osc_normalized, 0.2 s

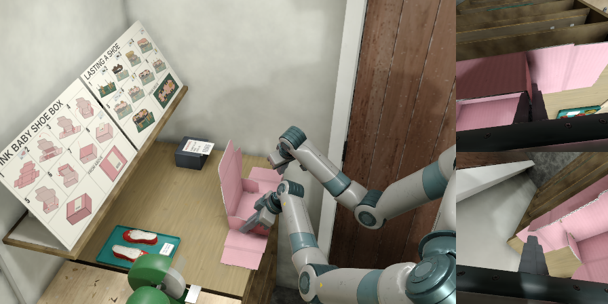R 700 -353 975, 31 -32 -90, 51 85 -13, 0. L 705 -92 900, 57 18 -80, -30 95 0, 3. Base. Camera 103 865 2159, 44 -64 -63, -84 -54 -4

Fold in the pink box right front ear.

[-0.127, -0.046, -0.067, -0.005, 0.030, -0.152, 1.00, 0.000, 0.000, 0.000, 0.000, 0.000, 0.000, 1.00, 0.000, 0.000, 0.000]
